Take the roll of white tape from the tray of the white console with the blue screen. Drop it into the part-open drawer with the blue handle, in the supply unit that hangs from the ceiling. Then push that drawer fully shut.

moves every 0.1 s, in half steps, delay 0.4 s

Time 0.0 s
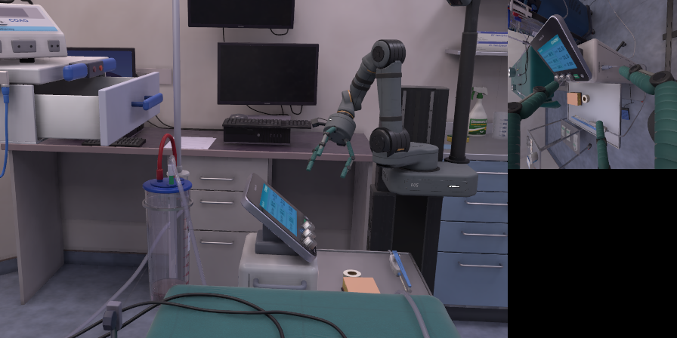C514 R561618725462568438439532573128e611524737

hold
R503504494
R506512484500500500493
R514524464500498500500
R525540444501498499486
R530550427501498499500
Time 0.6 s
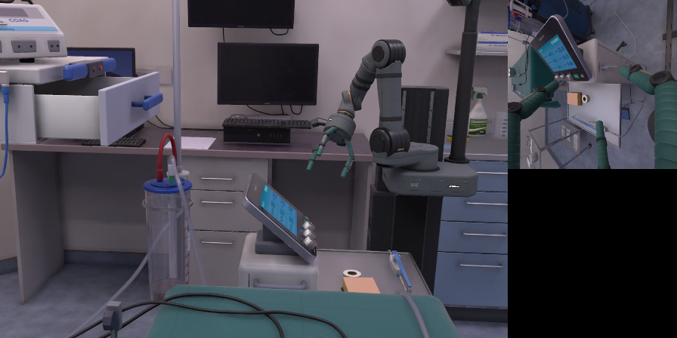C514 R561618724462568438439532573128e611524737

R533554419500496497490
R535556418
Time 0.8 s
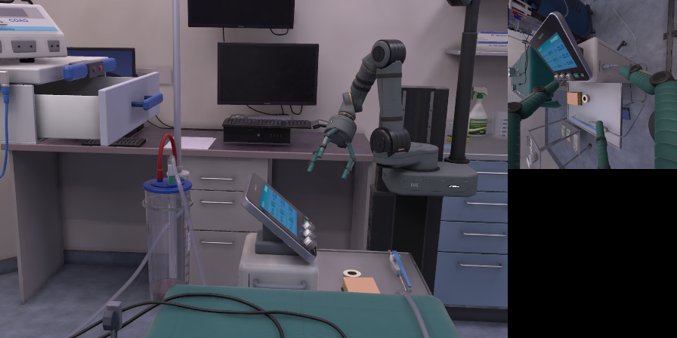C514 R563621721462568437439533572125e612524736

R535558418503496497491
R536558416
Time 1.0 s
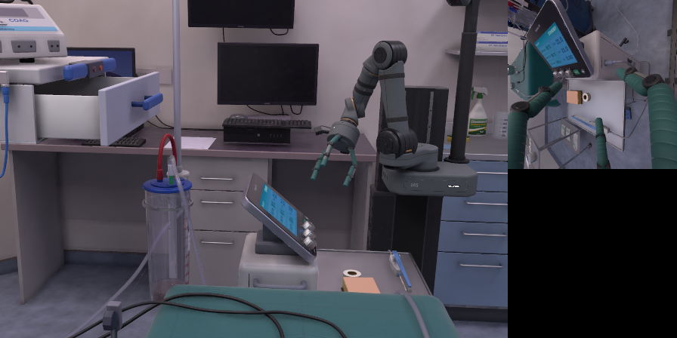C514 R565625715463569437439533572114e613525735

R536558416501498499490e510536471
R535558418501496499500e508542464
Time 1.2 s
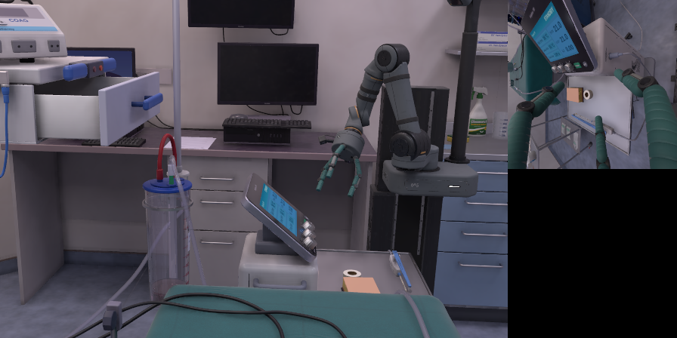C514 R569633703465568436438534570108e615529734

R535556418501496499491e508542456
R533554419501498499500e508544450
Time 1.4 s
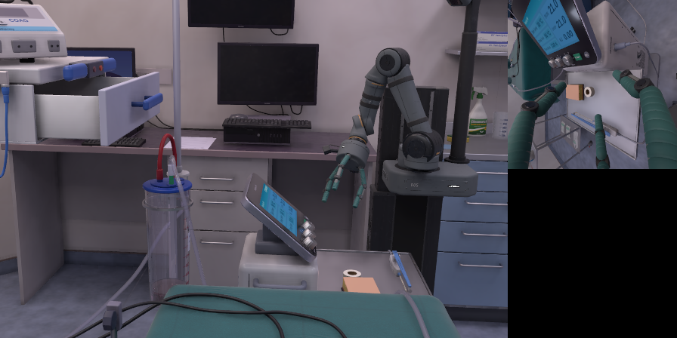C514 R573639694467569436437534570102e615532732

R529550424501498499497
R523538440501498499500
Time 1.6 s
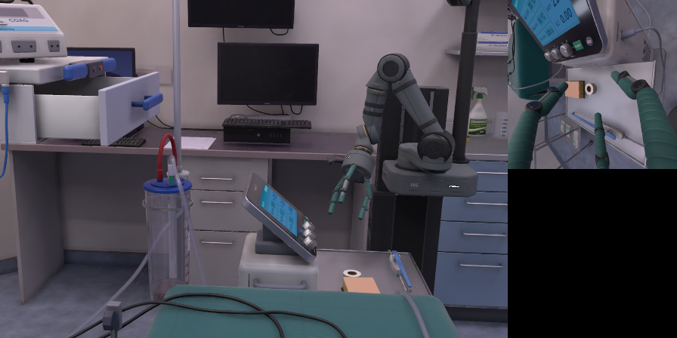C514 R577644687468569436437535569095e615535730

R515524460
R506510479
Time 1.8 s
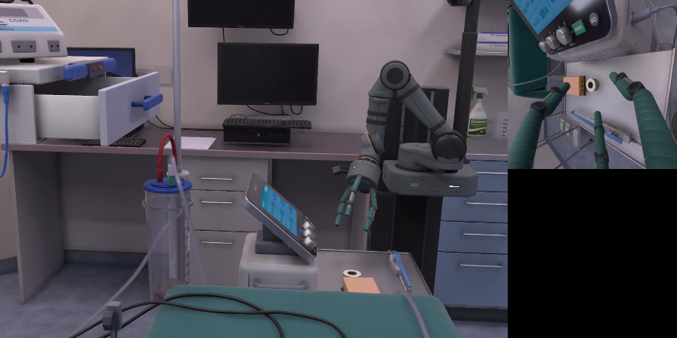C514 R581651678470570435436535568089e615540726

hold
hold
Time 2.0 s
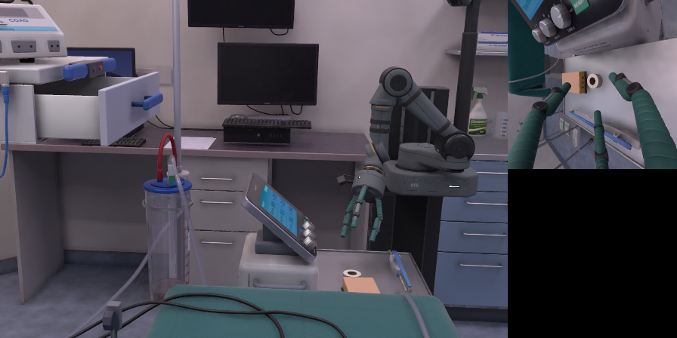C514 R584657669471571436436536568088e614547718

hold
R500502497500500500497
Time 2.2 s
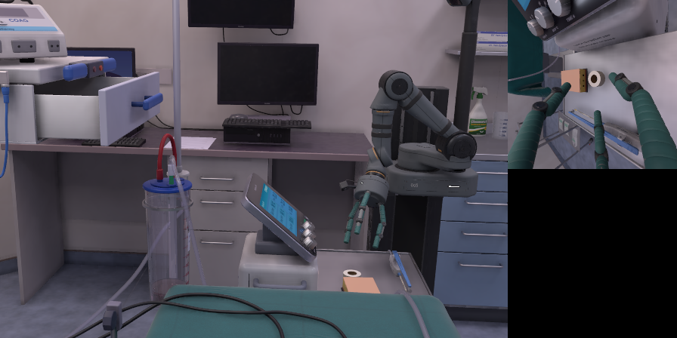C514 R585659667471571436436535568088e614548716

R495508490
R491516481500500500494
R482530464
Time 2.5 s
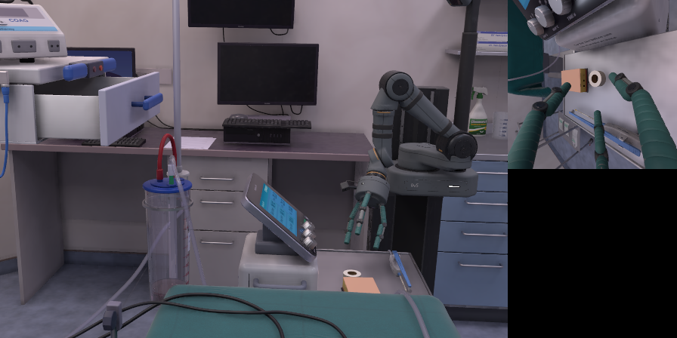C514 R585659667471571436436535568088e614548715

R474542449500500500496
R472550442
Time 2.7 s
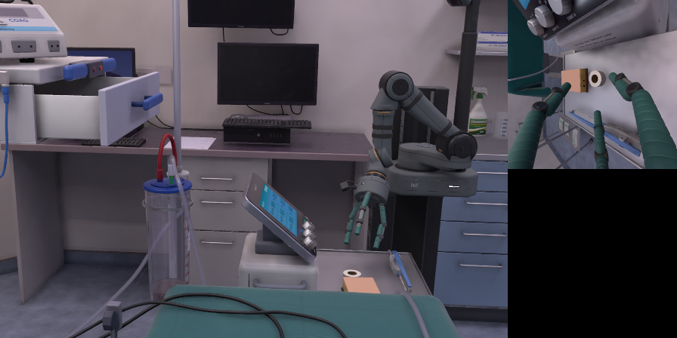C514 R585659667471571436436535568088e614548715

R472550442
R477540454
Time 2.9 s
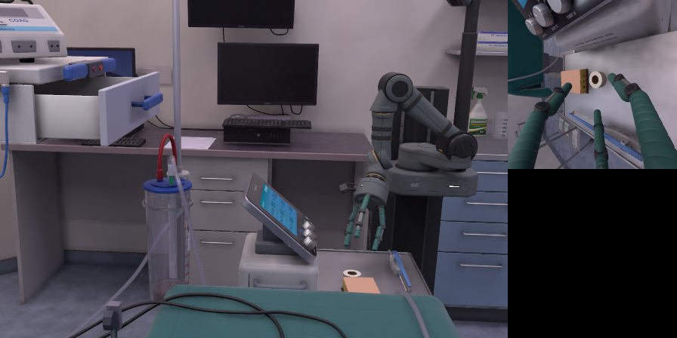C514 R584661664471571436436535568082e612552711

R483528471
R491516483
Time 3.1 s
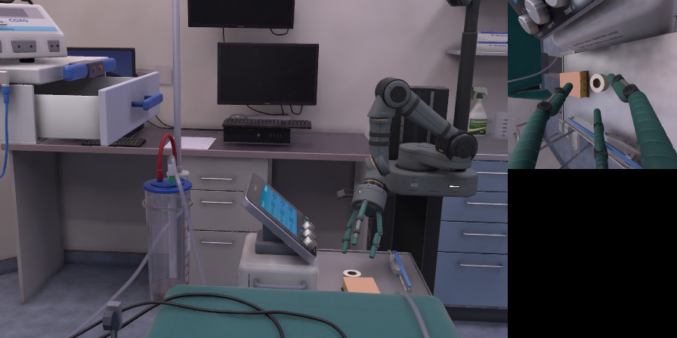C514 R581665659472571435436536568079e610554709

R497510492
R498504496
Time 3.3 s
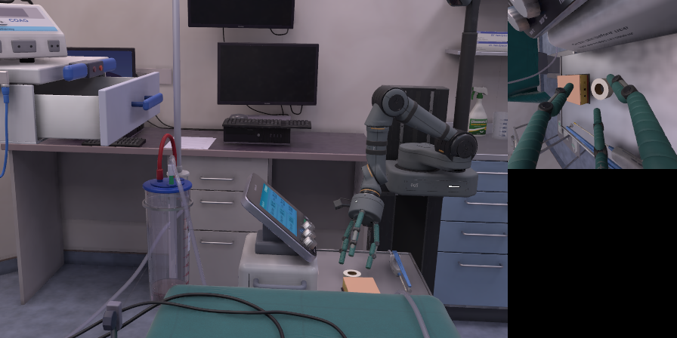C514 R578671652472571435435536568078e607560703

hold
hold
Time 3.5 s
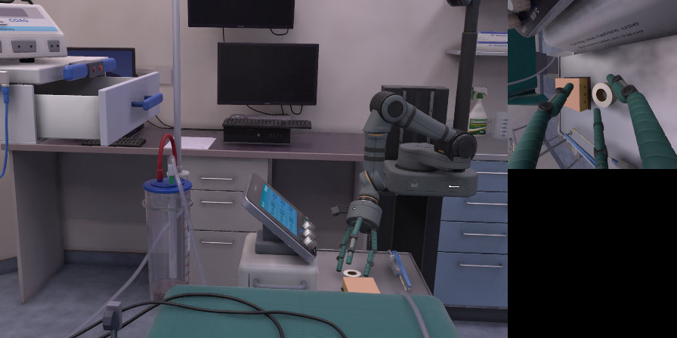C514 R576675648472571436436536568078e605564699

R500500500500500500467
hold
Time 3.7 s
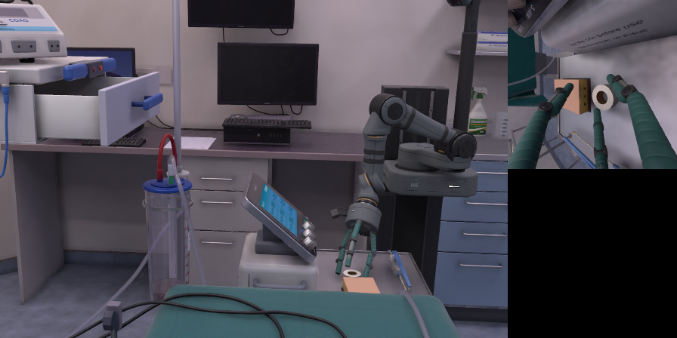C514 R576676648471571436436536568078e605565699

hold
hold
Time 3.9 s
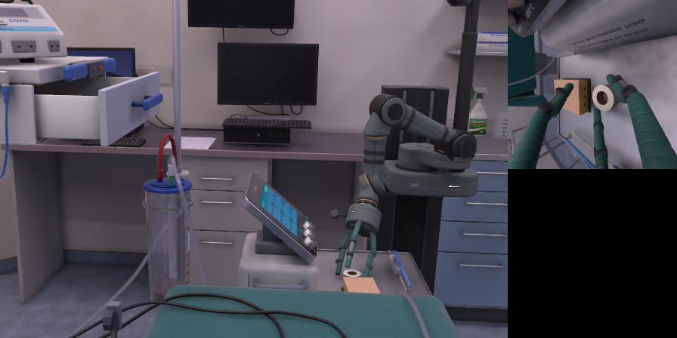C514 R576676647471571436436536568078e605565699

hold
hold
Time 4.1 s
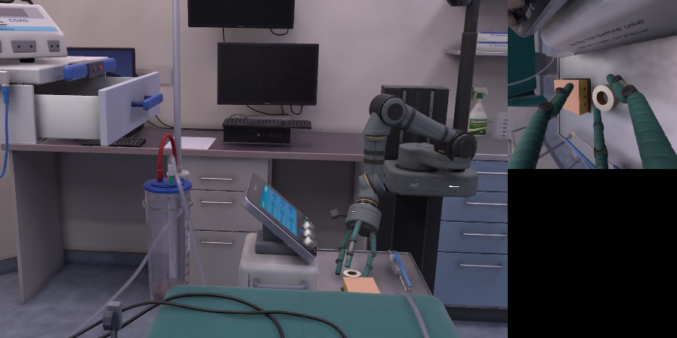C514 R576676648471571436436536568077e605565699

hold
hold
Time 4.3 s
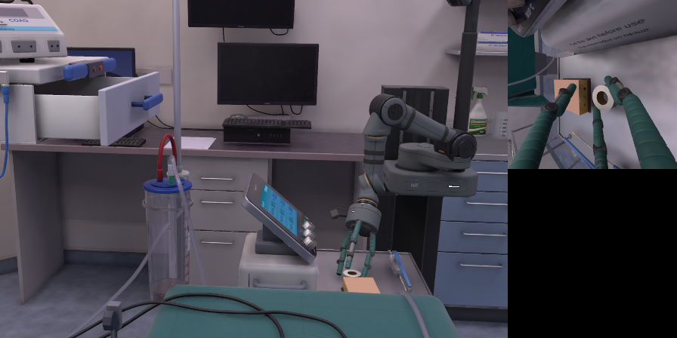C514 R576676647471571436436536568061e605565698

hold
hold
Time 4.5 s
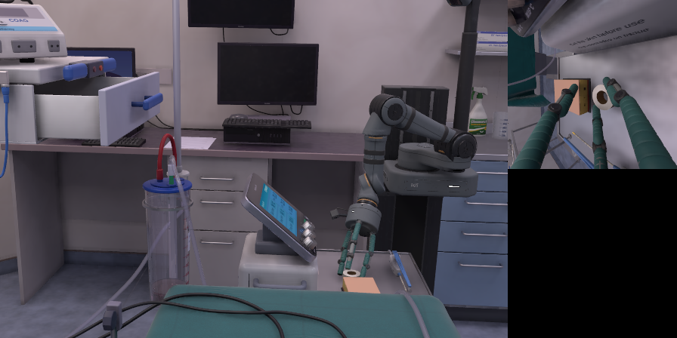C514 R576676647471571436436536568059e605565698

R500488500
R500470500
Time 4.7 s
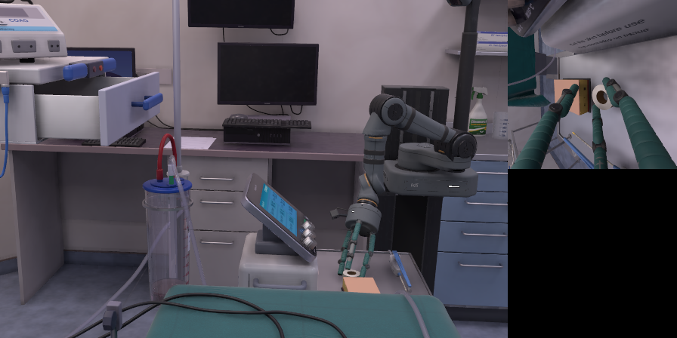C514 R576676647471571436436536568058e605565699

R501444501500498500500
R499422501
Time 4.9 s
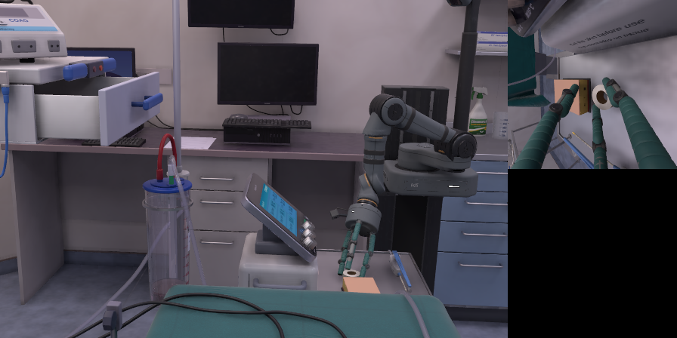C514 R576676647471571436436536568057e605565699

R493406502500496500500
R486398503
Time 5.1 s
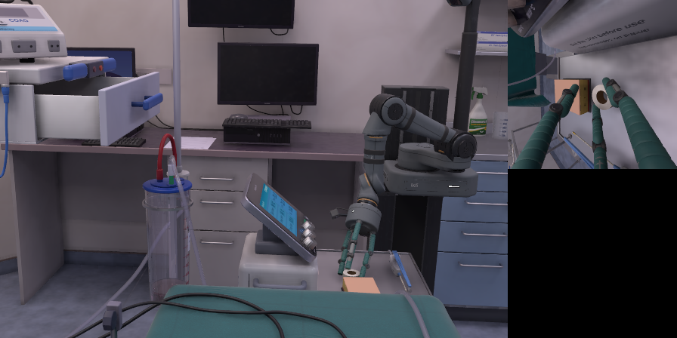C514 R576674647471571436436535568057e606562699

R479398505499494499500
R472398507499494499500
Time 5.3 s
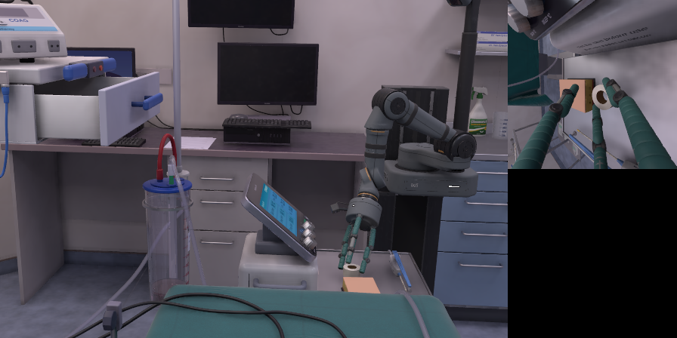C514 R576669648471571435435535568057e608559700

R465400511500494500500
R462402511499494501500
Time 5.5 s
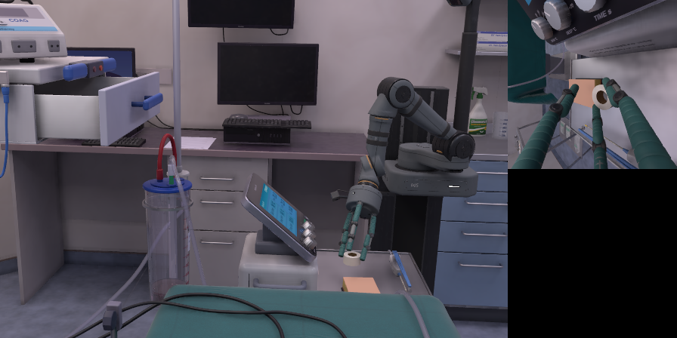C514 R575655648472571435434535567057e614545702

R462402511497494500500
R462400511499494499500
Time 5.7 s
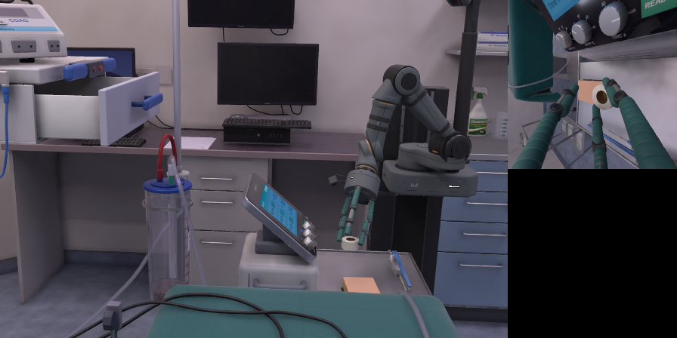C514 R573644649473571435433535566057e618537705

R459400512499494499500
R459400512499494499500
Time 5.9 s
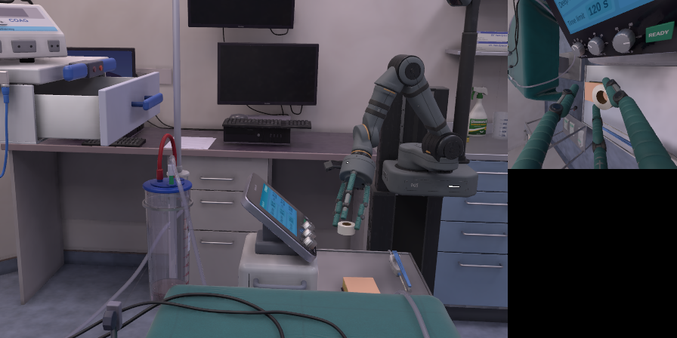C514 R569633650474571435432535564057e621531707

R462400511499494501500
R464400513499494501500
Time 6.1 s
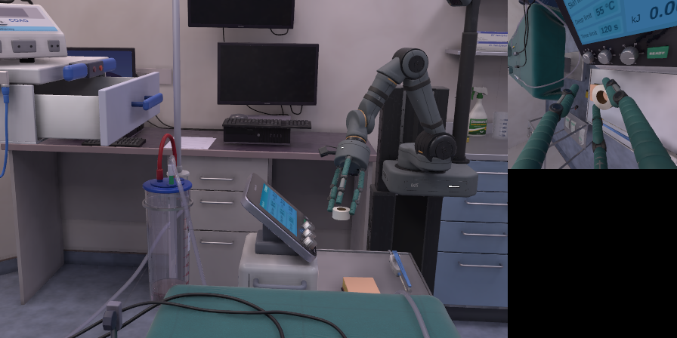C514 R566625651475571434431535563057e623529708

R464400510499494499500
R461402510499494499500
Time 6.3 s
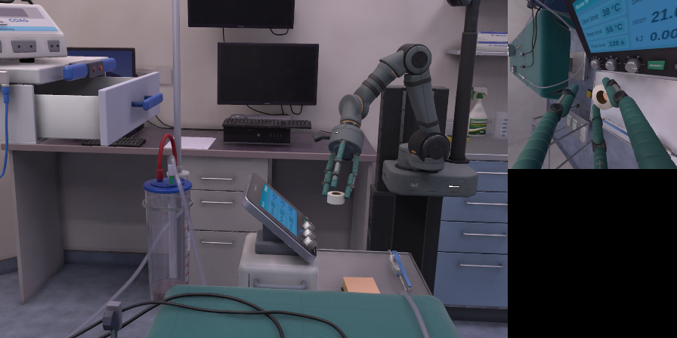C514 R562614652477571433430535562057e625526711

R461402510497494500500
R464400510497494500500
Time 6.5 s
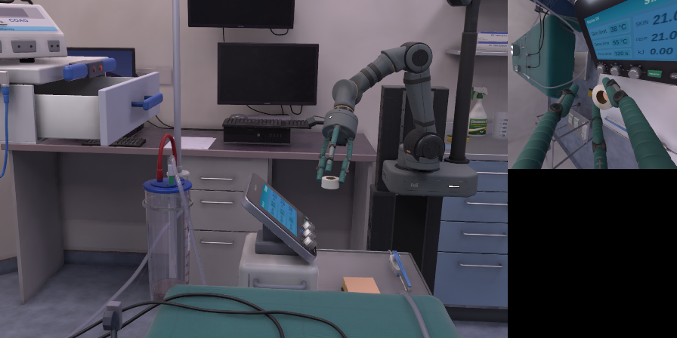C514 R558603654478571433428535560057e626525712

R464400510497494500500
R462402511497494500500
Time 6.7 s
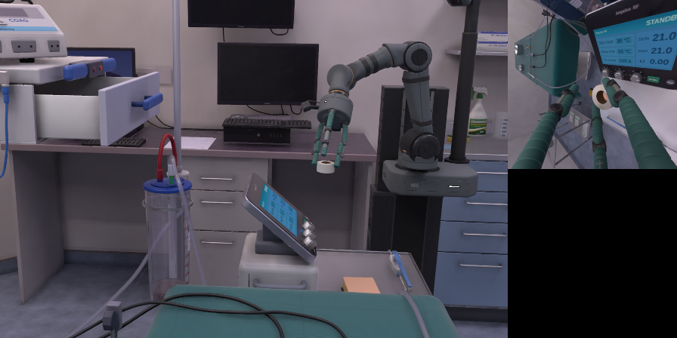C514 R553589655480571433427535559057e624525714

R464408510497494500500
R469418507497494500500
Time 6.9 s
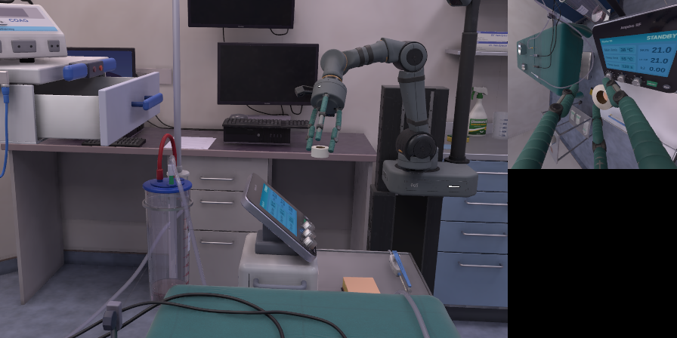C514 R549578657482571432426535557057e619525715

R478440504
R485464502
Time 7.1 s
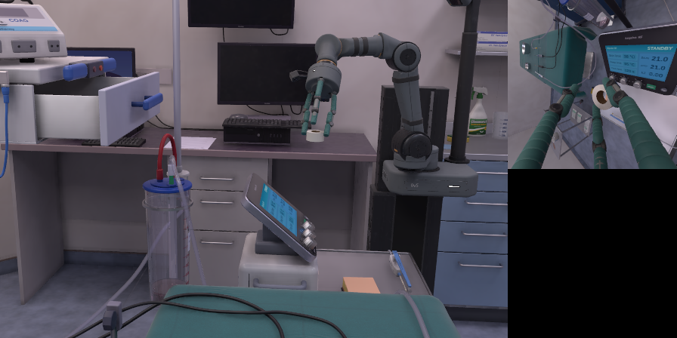C514 R545567658483571432425535556057e613526717

R493484499
hold
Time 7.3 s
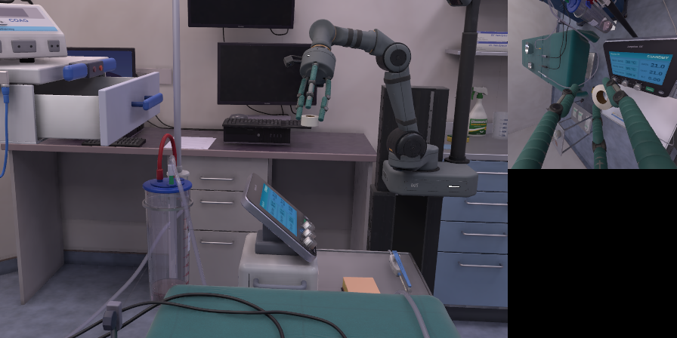C514 R542560659484571432424535555057e609526718

hold
hold
